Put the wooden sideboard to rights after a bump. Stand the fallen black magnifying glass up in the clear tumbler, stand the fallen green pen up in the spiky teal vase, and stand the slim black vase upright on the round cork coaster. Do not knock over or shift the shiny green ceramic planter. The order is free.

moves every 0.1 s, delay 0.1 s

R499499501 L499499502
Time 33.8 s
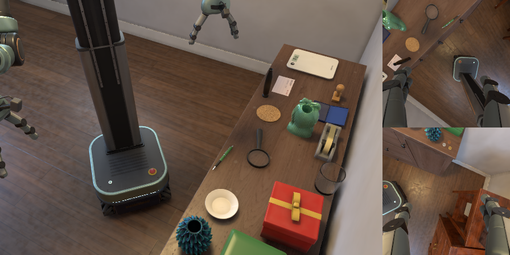C547 R398650375524593472488474404126t500425646i512574647m488574647e365635458 L520645490500600500404500471126t500575645i512426647m488426647e549582564

R499502501 L499502502
R499509501e500509499 L499508502e500509500
R499518501e500518499 L500516502e501513500
R498523501e500523500 L499523502e500522500
R499524500e500523500 L499525502e499528501
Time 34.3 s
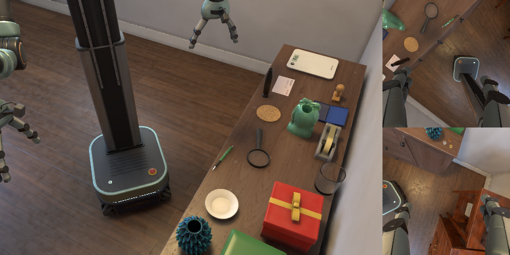C547 R398657375524593472488475404126t500425646i512574647m488574647e365642458 L520652490500600500404500471126t500575645i512426647m488426647e549589564

R499523501e500522500 L499523502e500527500
R499518501e500520499 L500517502e500519500
R498510501e500514498 L499510502e501511499
L499502502
hold
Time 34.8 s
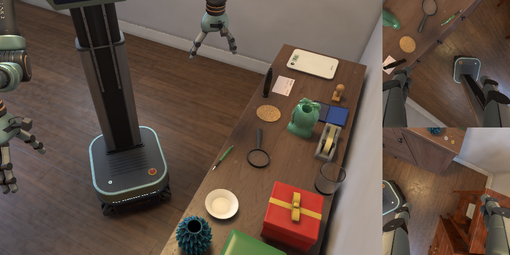C547 R398665375524593472488474404126t500425646i512574647m488574647e365650458 L520660490500600500404500471126t500575645i512426647m488426647e549598564

hold
hold
hold
L499502501499499500500
L499509498498497502500
L498521494496494504500
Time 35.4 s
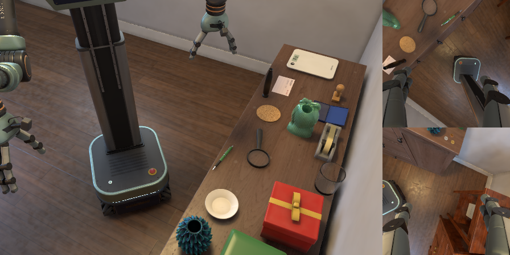C547 R398665375524593472488474404126t500425646i512574647m488574647e365650458 L520661489499600499404499470126t500575645i512426647m488426647e549599564

L497532491494491506500
L497537491493489506500
L497533494494490505500
L497524498496493503500
L498511500498497501500
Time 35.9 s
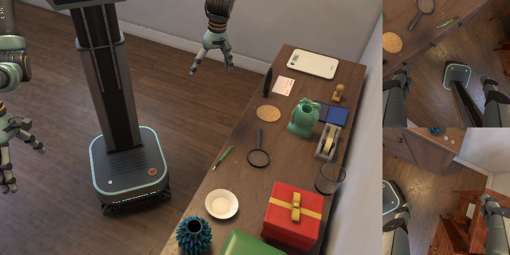C547 R398665375524593472488474404126t500425646i512574647m488574647e365650458 L519677484490599489411486456126t500575645i512426647m488426647e545614568

L499502501499499500500
hold
hold
hold
hold
L499498502
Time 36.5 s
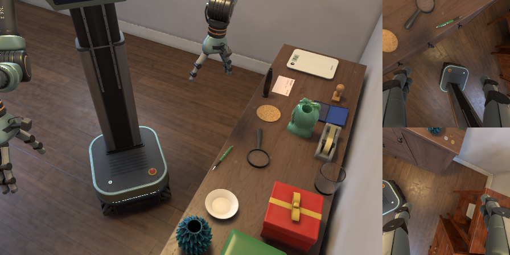C547 R398665375524593472488474404126t500425646i512574647m488574647e365650458 L519679484490599488412486455126t500575645i512426647m488426647e545614568

R499499501 L498497503
hold
L499498503
hold
hold
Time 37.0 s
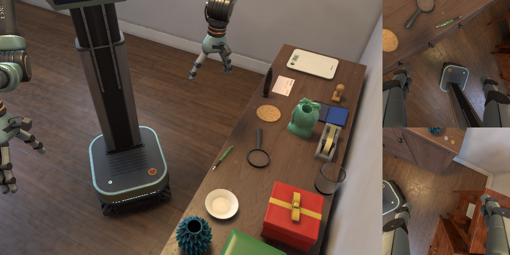C547 R398665375524593472488474404126t500425646i512574647m488574647e365650458 L518678485490599488412486455126t500575645i512426647m488426647e546610568

L500502500499497502500t500496500i500504500m500504500
L501506498498494504500t500488500i500512500m500512500
L503512496497489507500t500488500i500512500m500512500
L503517494497485510500t500490500i500511500m500511500
L505522492496481513500t500493500i500511500m500511500
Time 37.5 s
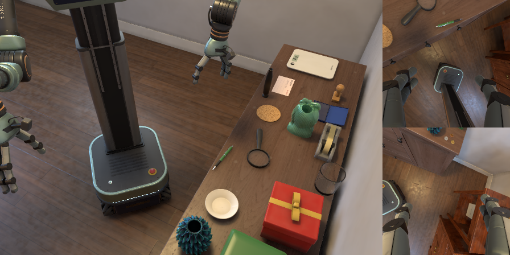C547 R398665375524593472488474404126t500425646i512574647m488574647e365650458 L519684482483597483421476443106t500563646i512439647m488439647e546610569

L506524491494478514500t500494500i500511500m500511500
L509525493494476514500t500495500i500511500m500511500
L509525494494476514500t500494500i500511500m500511500
L509524495494476513500t500493500i500511500m500511500
L510523498494476512500t500492500i500511500m500511500
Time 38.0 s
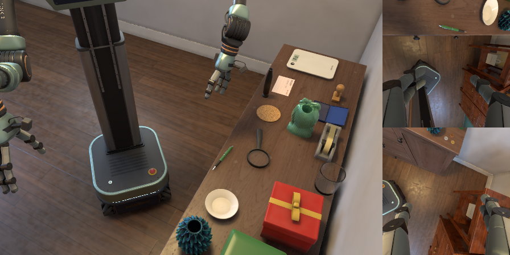C547 R398665375524593472488474404126t500425646i512574647m488574647e365650458 L524697477469588463461453421081t500553646i512455647m488455647e542617574

L511522500494475512500t500491500i500512500m500512500
L512521502494474511500t500491500i500512500m500512500
L513520504493474511500t500491500i500505500m500505500
L513518506493474511500t500491500i500505500m500505500
L513517509494474510500t500489500i500503500m500503500
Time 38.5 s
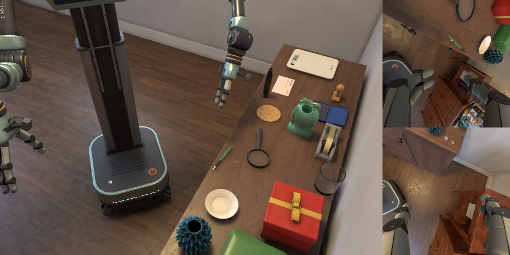C547 R398665375524593472488474404126t500425646i512574647m488574647e365650458 L531708477474576440510441420055t500540646i512468647m488468647e537623580

L511514510494475510500t500498499i500503499m500503499
L511512511494474510500t500490498i500510498m500510498
L510510512493474509500t500497500i500501500m500501500
L509508514493474509500t500489498i500506499m500506499
L508505515493474510500t500499501i500496501m500496501
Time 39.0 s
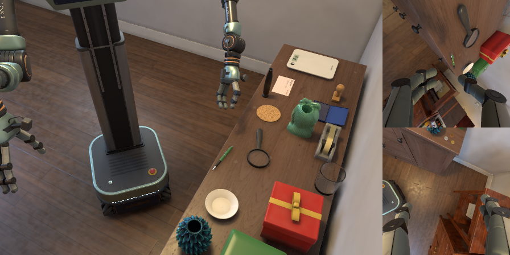C547 R398665375524593472488474404126t500425646i512574647m488574647e365650458 L538715483494565424555439443039t500530645i512474646m488474646e531627588

L507502515493474510500
L506500515493475510500
L505497515493474510500t500501500
L505495514493474510500
L504494513494475511500
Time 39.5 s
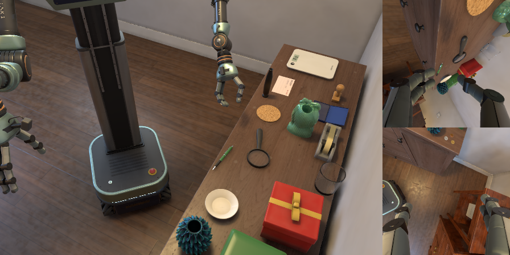C547 R398665375524593472488474404126t500425646i512574647m488574647e365650458 L542715490520557420584448484042t500530646i512471647m488471647e525628595

L503492512493475512500
L503492511493475512500
L504491511494475512500
L505492511494475512500
L506492511494475511500
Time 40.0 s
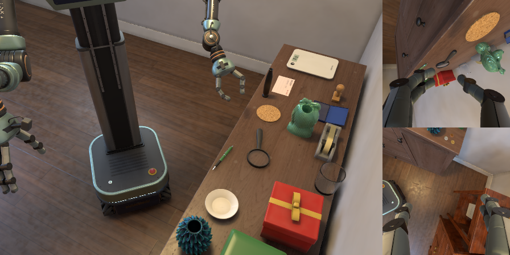C547 R398665375524593472488474404126t500425646i512574647m488574647e365650458 L545711496542555428590469529042t500530645i512471647m488471647e522627598

L507493512495474512500
L508494513495475512500
L510496514496475511500
L512498515496474510500
L514498516497474509500
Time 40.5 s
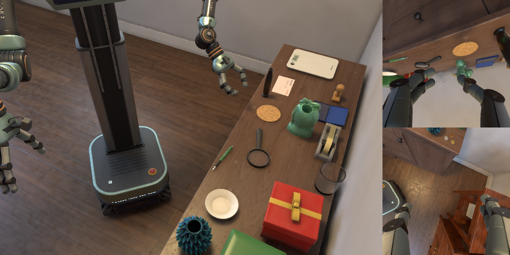C547 R398665375524593472488474404126t500425646i512574647m488574647e365650458 L551709503560561448571490570042t500530645i512471647m488471647e522627598

L516499518497473509500
L518499520498472508500
L519499522499472506500
L522497524499472504500
L523496525500472502500
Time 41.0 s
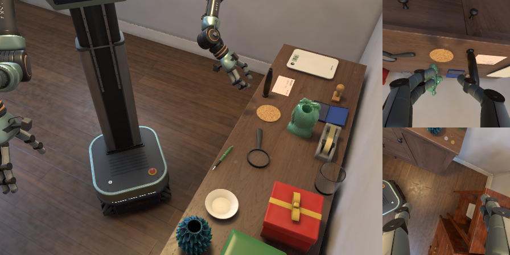C547 R398665375524593472488474404126t500425646i512574647m488574647e365650458 L561710514570568479529500596042t500530645i512471647m488471647e528626593

L522496523500474501500
L518496520500478500500
L514496516500484499500
L509496510501490499500
L504497506
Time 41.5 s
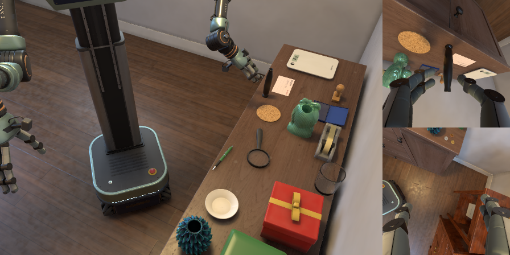C547 R398665375524593472488474404126t500425646i512574647m488574647e365650458 L571708523573569504495500600042t500530645i512471647m488471647e532625588

hold
hold
hold
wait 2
L499499500
hold
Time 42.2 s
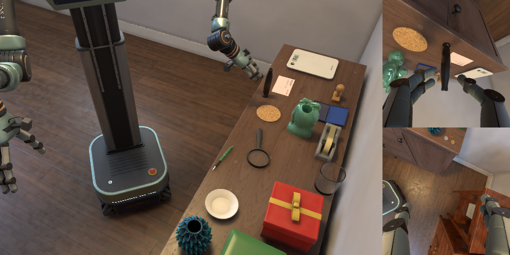C547 R398665375524593472488474404126t500425646i512574647m488574647e365650458 L571708524573569505494499600042t500530645i512471647m488471647e532625588

L499499500
hold
hold
L502501501
L505504501
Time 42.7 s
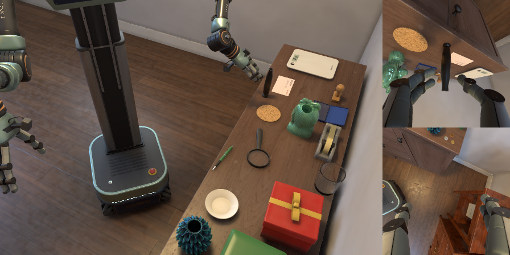C547 R398665375524593472488474404126t500425646i512574647m488574647e365650458 L571709524573568505494499600042t500530645i512471647m488471647e531626588

L510509501499500500500
L515514501
L517516502
L518516502
L514513502
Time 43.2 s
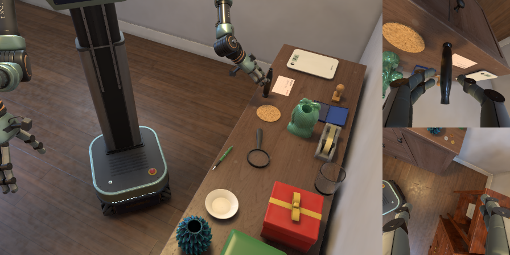C547 R398665375524593472488474404126t500425646i512574647m488574647e365650458 L579716524573569505493500600042t500530645i512471647m488471647e527633588

L510509501
L505505501
L503502501
hold
hold
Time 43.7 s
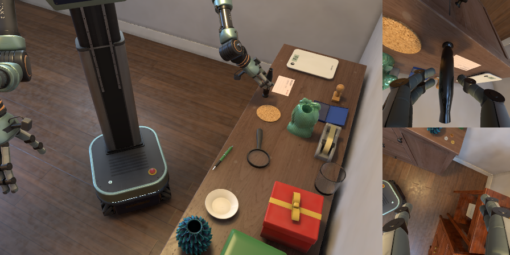C547 R398665375524593472488474404126t500425646i512574647m488574647e365650458 L583719524573569505494500600042t500530645i512471647m488471647e525636587

hold
Lt500495500i500505500m500505500
L499498500
Lt500495500i500505500m500505500
Lt500495500i500505500m500505500
Lt500495500i500505500m500505500
Lt500495500i500505500m500505500
